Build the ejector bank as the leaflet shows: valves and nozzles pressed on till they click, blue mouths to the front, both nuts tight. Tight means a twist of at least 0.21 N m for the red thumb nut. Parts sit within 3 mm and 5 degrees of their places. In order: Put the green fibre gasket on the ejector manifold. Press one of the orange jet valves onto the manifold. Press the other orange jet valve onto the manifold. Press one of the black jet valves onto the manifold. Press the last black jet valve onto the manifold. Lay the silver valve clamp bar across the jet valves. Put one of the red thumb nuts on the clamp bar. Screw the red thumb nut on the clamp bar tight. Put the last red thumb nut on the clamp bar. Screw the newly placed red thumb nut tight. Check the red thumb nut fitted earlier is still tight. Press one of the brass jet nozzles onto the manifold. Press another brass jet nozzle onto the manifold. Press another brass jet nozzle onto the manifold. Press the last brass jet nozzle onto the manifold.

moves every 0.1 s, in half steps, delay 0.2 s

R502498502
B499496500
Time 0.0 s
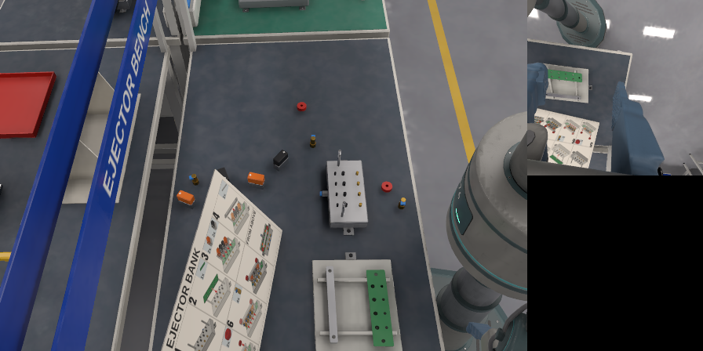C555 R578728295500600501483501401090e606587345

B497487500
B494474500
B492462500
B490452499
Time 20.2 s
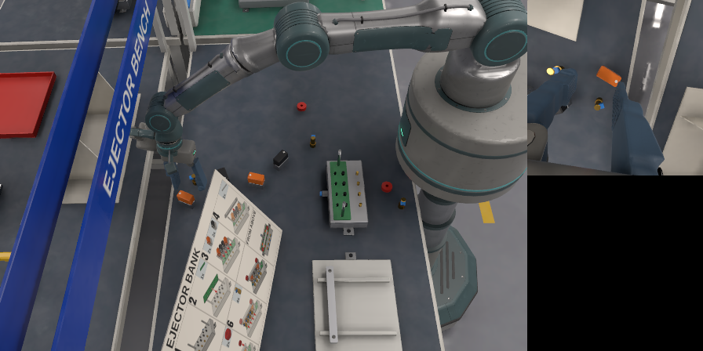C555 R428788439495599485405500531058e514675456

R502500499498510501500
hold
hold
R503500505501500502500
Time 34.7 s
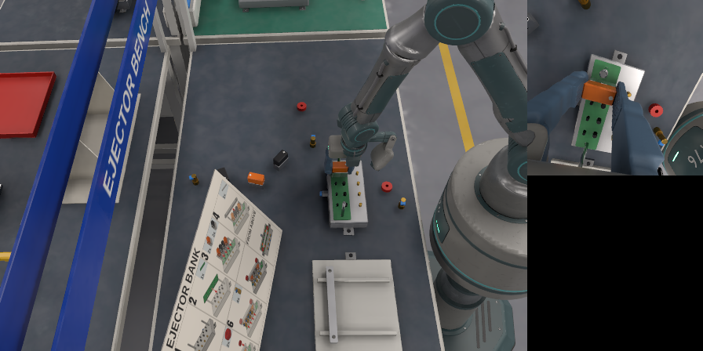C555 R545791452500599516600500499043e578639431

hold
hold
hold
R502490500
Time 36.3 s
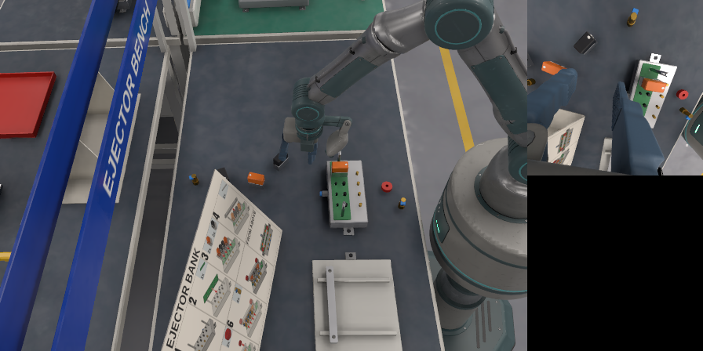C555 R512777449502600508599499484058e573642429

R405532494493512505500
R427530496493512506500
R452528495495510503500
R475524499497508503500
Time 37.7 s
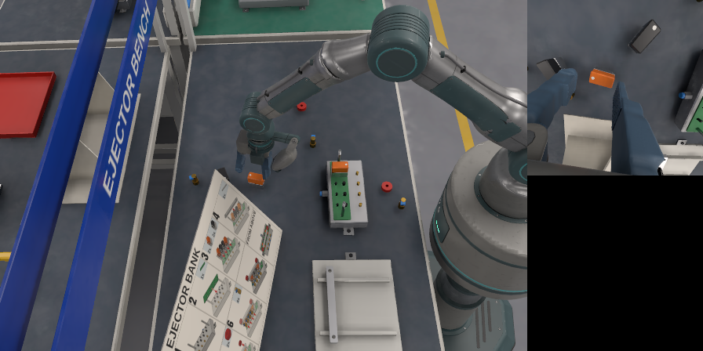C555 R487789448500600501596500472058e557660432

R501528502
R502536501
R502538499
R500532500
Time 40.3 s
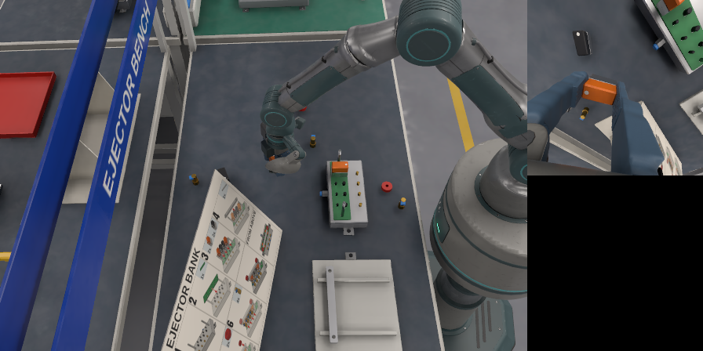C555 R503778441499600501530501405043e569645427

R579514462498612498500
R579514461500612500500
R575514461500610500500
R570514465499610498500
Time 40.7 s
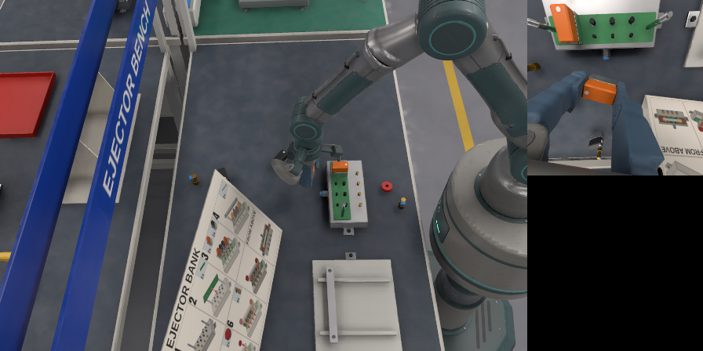C555 R520781432500600500448500415043e576639423

R557516472497610497500
R542514480498602499500
R527514487499576497500
R516512493500546498500
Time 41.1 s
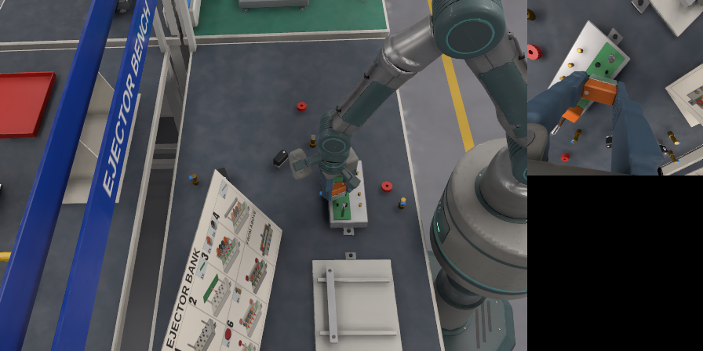C555 R532785426499600499402499479043e579637421

R506510498500520500500
R502506500
R502502500
R502500500500500500500
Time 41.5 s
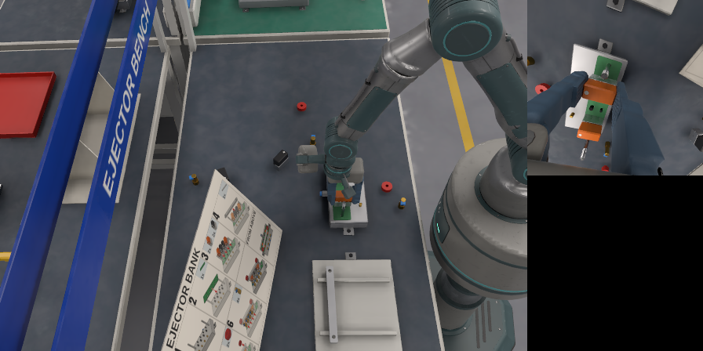C555 R534787425500600499400500501043e577638420

hold
hold
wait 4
R502498502502500500500
R502498504504500498500
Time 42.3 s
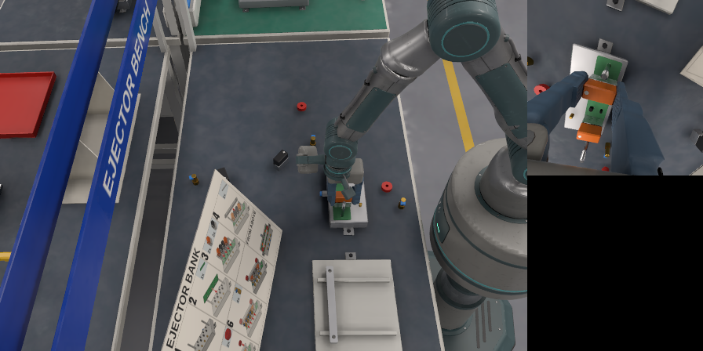C555 R534788425500600499400500501043e577638420

hold
R502498502
R502502500
R502504500
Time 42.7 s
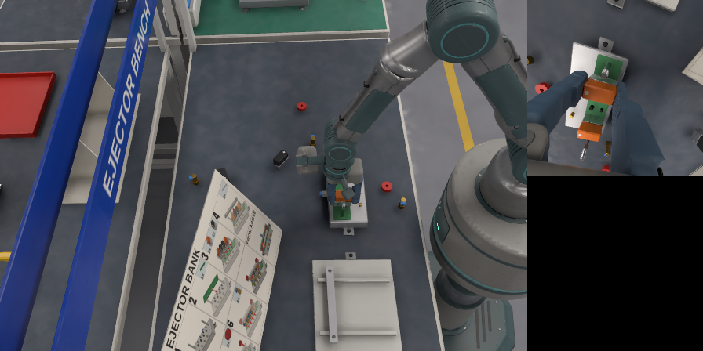C555 R534788425501600501400501501043e577638420

R502504500
R502506500
R502508500
R502512500
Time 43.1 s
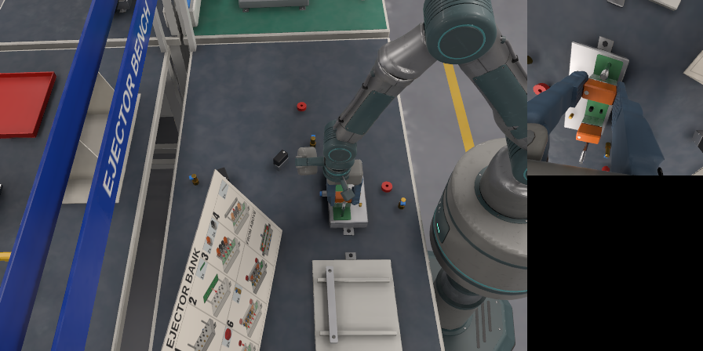C555 R534789425501600501400501501043e575639420

R502516500
R502518500
R502520500
hold
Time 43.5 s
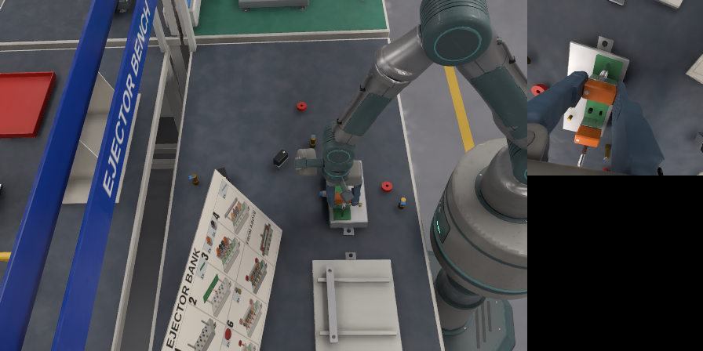C555 R534792425501600501400501501043e573641420

R502508500
R502504500
R502498500
R502494500
hold
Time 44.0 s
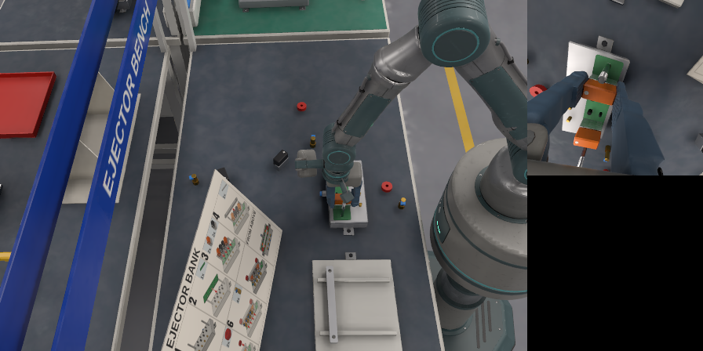C555 R534792425501600501400501501043e574641420

hold
R502494500500500502510
hold
hold
hold
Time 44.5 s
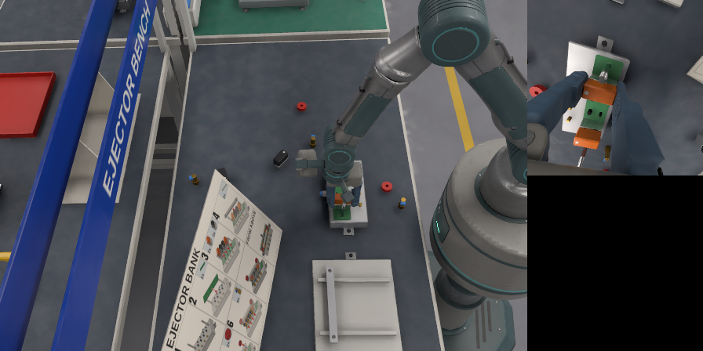C555 R534791425500600501400500501051e574640420

R502498500
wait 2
R500488500
R500472500
R500448500500502500500
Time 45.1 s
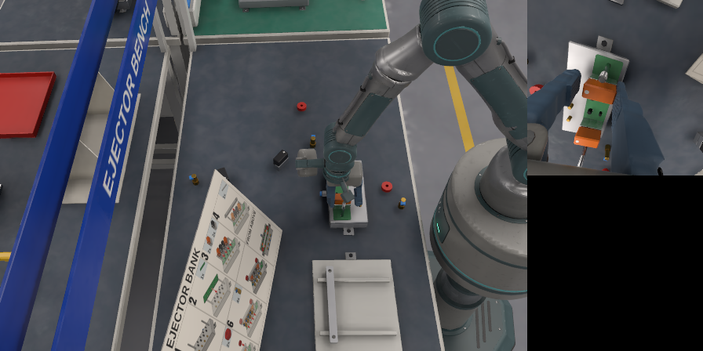C555 R533790425500600501400500501053e575640420

R496432502500504500505
R480444508500514500500
R461468517500524500500
R434492529500532498500
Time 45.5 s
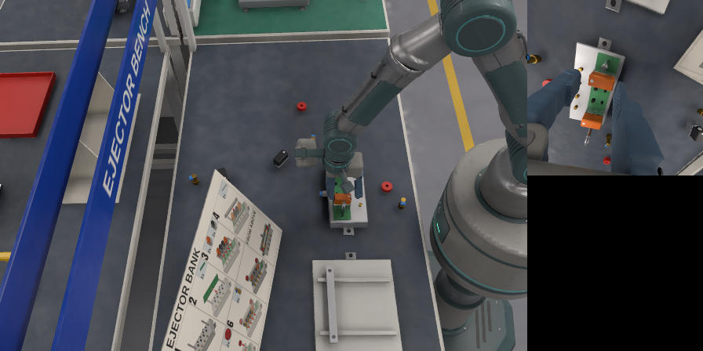C555 R531779426500600501400500506056e583634420

R412506539500538500500
R402512544500540500500
R398510546500540500500
R397510544501540502500
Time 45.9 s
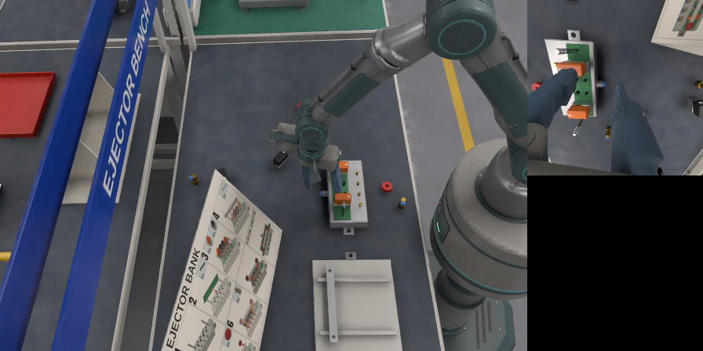C555 R513779434501600500405501532058e573641424

R397510544502542504500
R397510545501542502500
R397512547499540503500
R397512545500540503500
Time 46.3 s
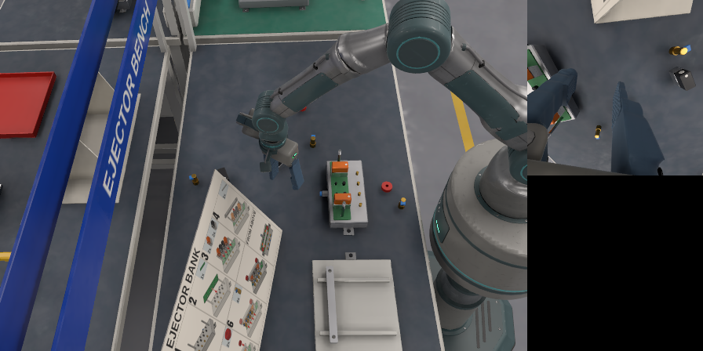C555 R490782444502600500420501560058e560655429

R398510544501540502500
R404510541503540503500
R414512537502540504500
R435512530500538503500
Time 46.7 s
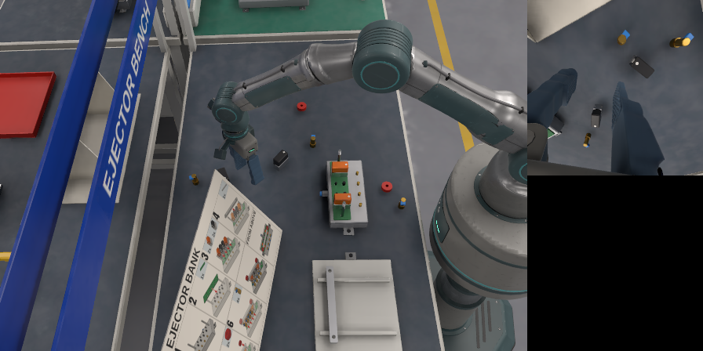C555 R467785454502600500442501582058e548674434

R455510520501534503500
R476506508501522503500
R492504503501510503500
R500502500
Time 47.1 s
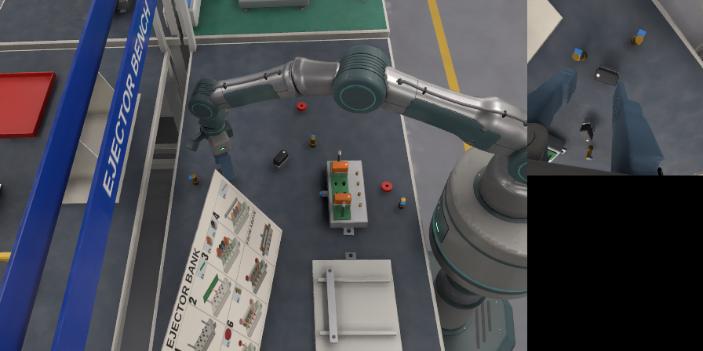C555 R456788459501600500464501593058e543689437

hold
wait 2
R503498499
hold
R505498498
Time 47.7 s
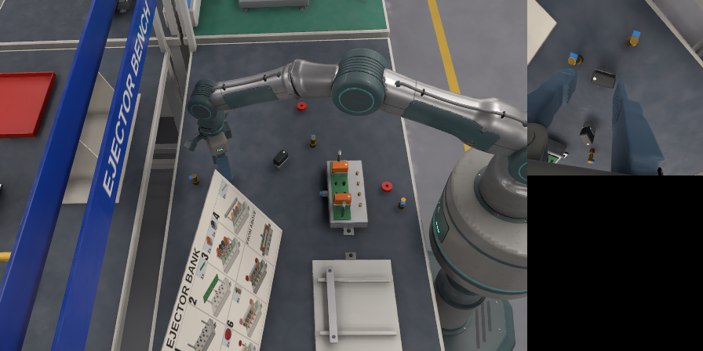C555 R456788459500600500465500594058e543690437

hold
hold
hold
R502506501
R501518503500502500500
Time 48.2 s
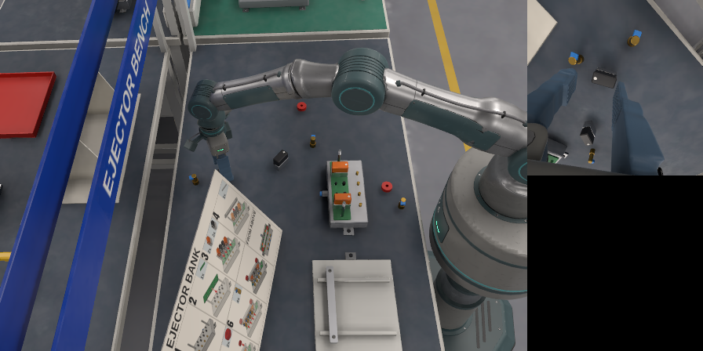C555 R456788459500600500465500594058e543689437

R501532503
R502538501
R503536499
R503532497
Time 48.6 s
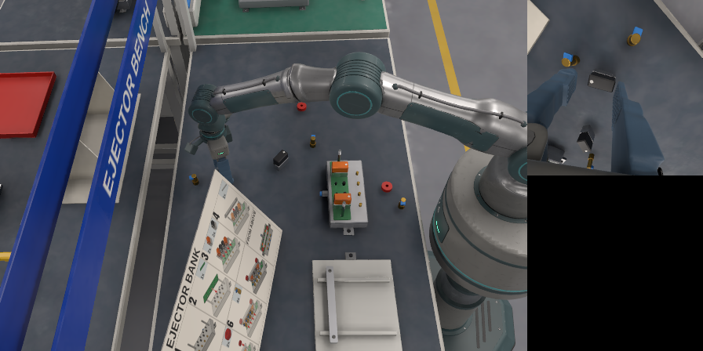C555 R456795459500600500465500594058e542694437

R503522497
R503514497
R505506498
hold
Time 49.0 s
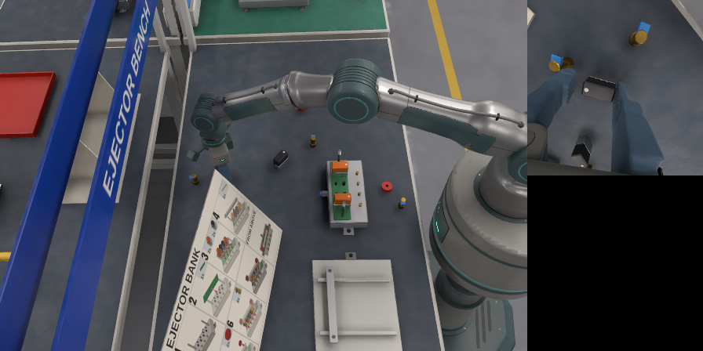C555 R456801459500600500465500594058e541697438

R503496497
hold
R503498499500500500475
hold
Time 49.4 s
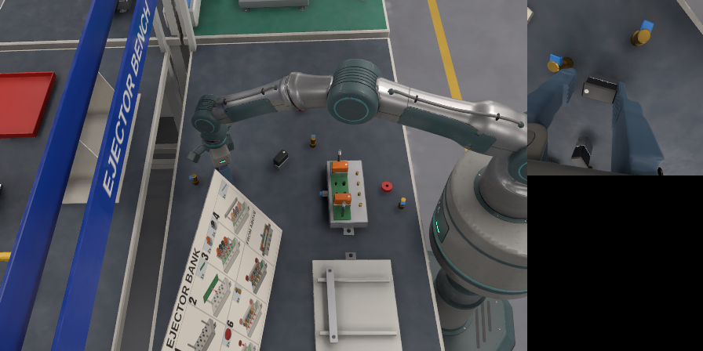C555 R456801459500600500465500594058e541697437

hold
hold
hold
hold
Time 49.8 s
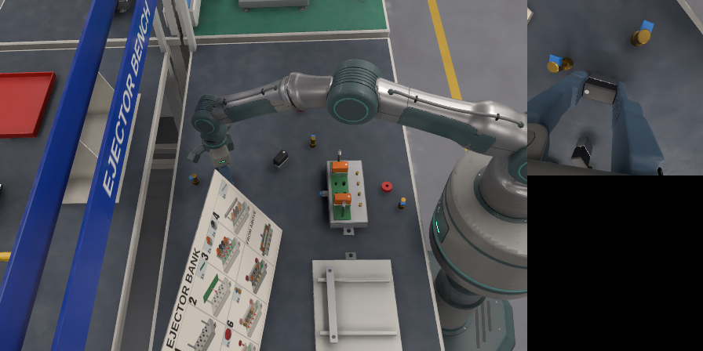C555 R456801459500600500465500594043e541697437

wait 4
R503494499
hold
hold
hold
R503488499
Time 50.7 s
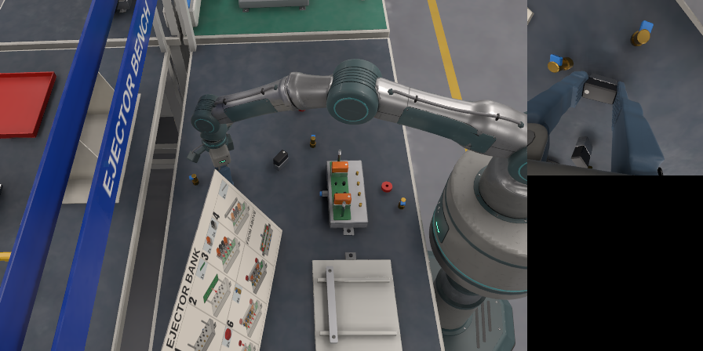C555 R456801459500600500465500594043e541697437

R505472498499496502500
R517444494499476502500
R534418489500452500500
R559404481501422498500
R586410472501400498500
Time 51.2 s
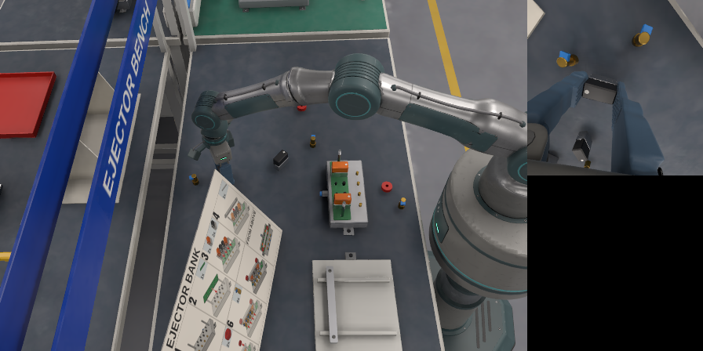C555 R458793458499600500454500589043e544685437

R604436467501392498500
R611462466500396497500
R612484464498420496500
R612494462499448498500
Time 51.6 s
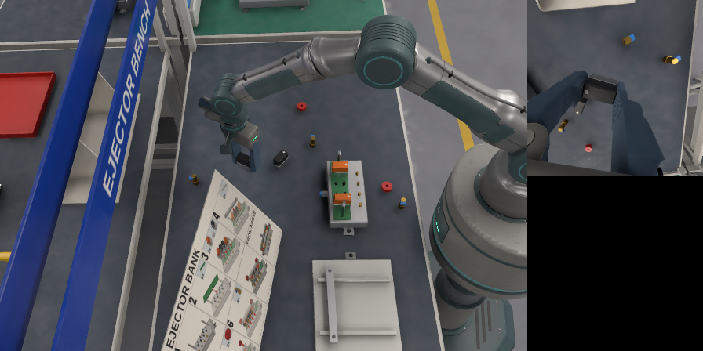C555 R477777452499600501406499534043e558659432

R614500464500474498500
R614498465
R613498465
R611498463
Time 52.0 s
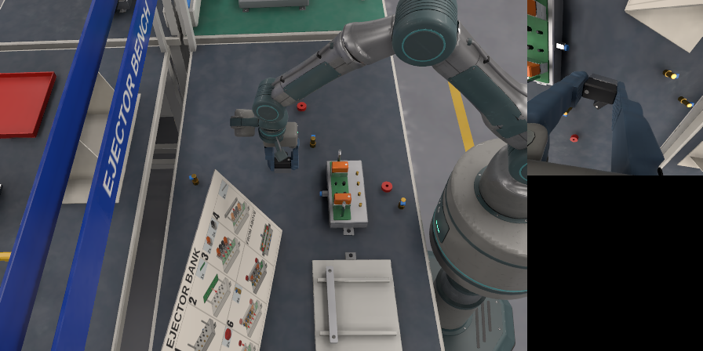C555 R501776444499600501400499501043e571644428

R605498465
R593500470
R573514478
R552528485
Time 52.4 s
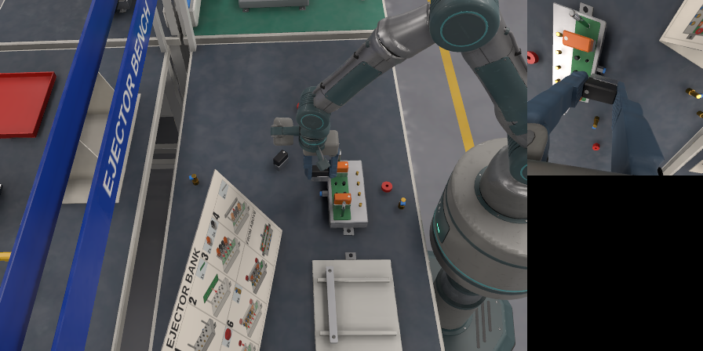C555 R524776437499600500400499501043e582635424

R528542491
R512546496
R504534498
R502516500
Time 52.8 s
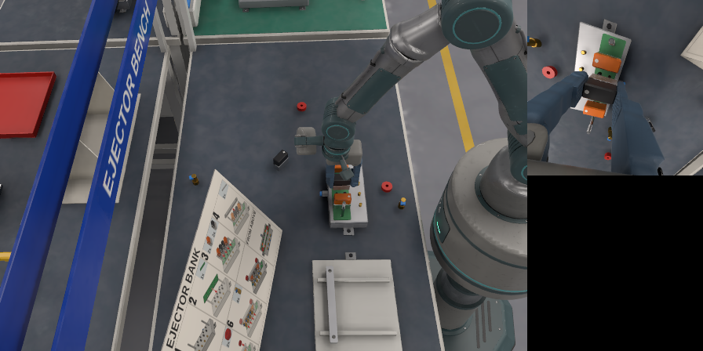C555 R534784434500600500400500501043e579637425

hold
hold
R502498500
hold
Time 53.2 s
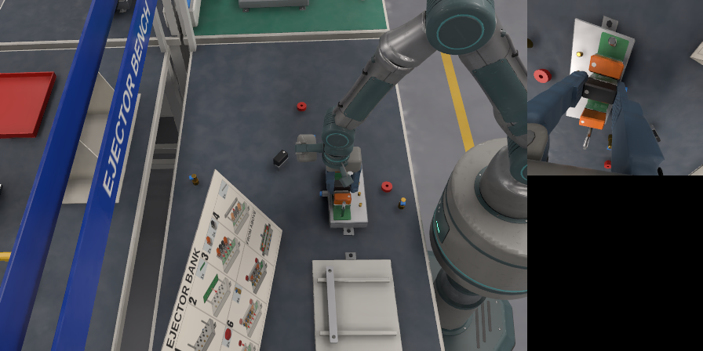C555 R534788434500600500400500501043e577638425

hold
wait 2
R500498500
hold
hold
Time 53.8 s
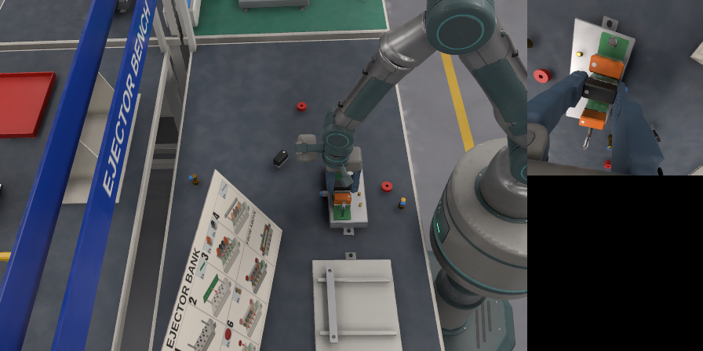C555 R534788434500600500400500501043e577639425

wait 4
R504498500
R506498502500500498500
hold
R502498500
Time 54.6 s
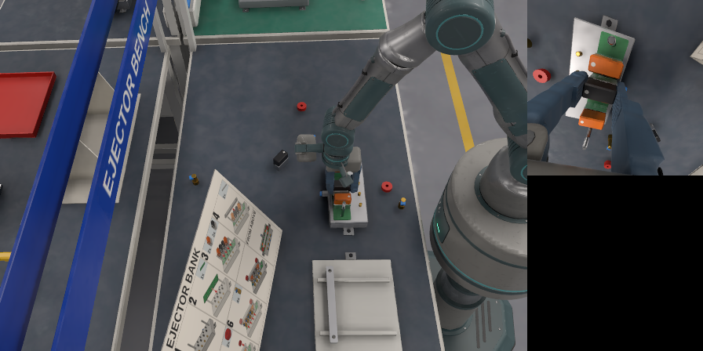C555 R534788434500600500400500501043e577639425

R502502498
R502504498
R502504500
R502504500
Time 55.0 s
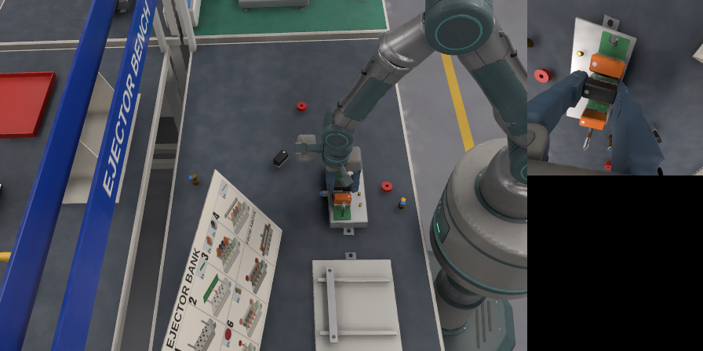C555 R534789434501600500400501501043e576639425

R502508500
R504512500
R504516500
R504520500
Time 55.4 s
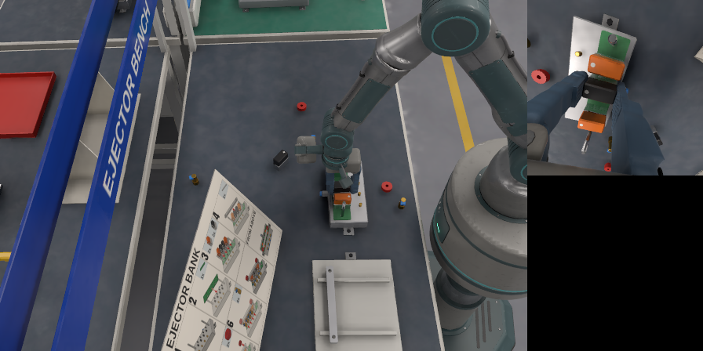C555 R534790434501600500400501501043e575640426

R504520500
R504514500
R502508500
R502504500
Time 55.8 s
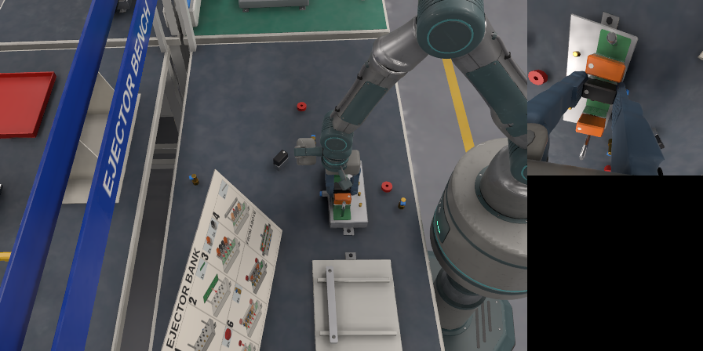C555 R534792434501600500400501501043e574641426

R502498500
R502494500
hold
hold
R502494500500500500510
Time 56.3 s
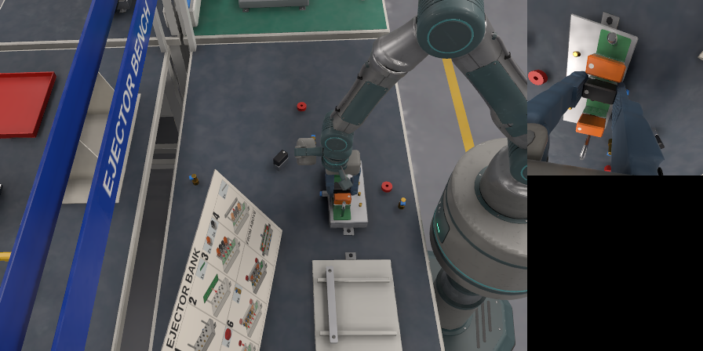C555 R534792434501600500400501501043e574641426

hold
hold
hold
hold
hold
